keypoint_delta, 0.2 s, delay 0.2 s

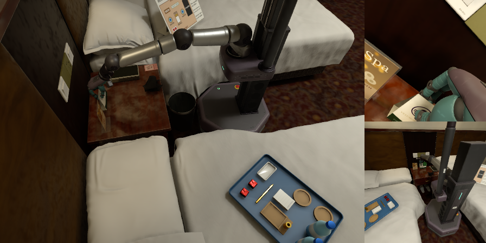R -458 890 831, -6 100 4, -98 -5 -22, 5, tips 16 34 125, 24 55 126, 7 54 126, -10 41 58, -22 41 52. Base. Camera 1546, -1 80 59, 100 1 0

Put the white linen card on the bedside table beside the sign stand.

R498507500500499499510500500t501510497i499496498m499495498r500500500l501499500
